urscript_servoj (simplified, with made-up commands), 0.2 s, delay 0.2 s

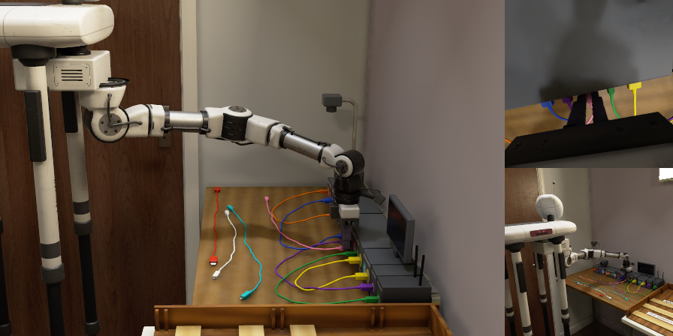R joints -22 86 99 62 -90 -80 -41, 882 -97 53, 1 1 -100, 0 -100 -1, 12. Torso joints 668. Base. Camera 590 -1668 728, 2 96 -28, 100 -2 1
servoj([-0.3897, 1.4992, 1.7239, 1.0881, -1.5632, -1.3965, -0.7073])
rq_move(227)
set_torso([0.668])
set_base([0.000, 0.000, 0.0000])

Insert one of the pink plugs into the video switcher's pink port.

servoj([-0.3584, 1.4986, 1.7259, 1.0173, -1.5730, -1.3854, -0.6678])
rq_move(255)
set_torso([0.666])
set_base([0.000, 0.000, 0.0001])
